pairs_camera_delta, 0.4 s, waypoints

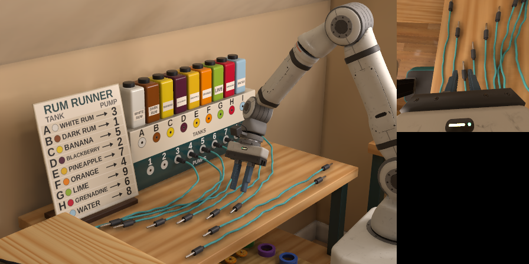R 114 154 1706, -25 96 -11, -84 -16 51, 23. Base. Camera 799, -1 -94 -34

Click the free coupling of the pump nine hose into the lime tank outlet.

position x=+0 y=+48 z=+19 rotation rx=+0.7 ry=-0.6 rz=+0.1
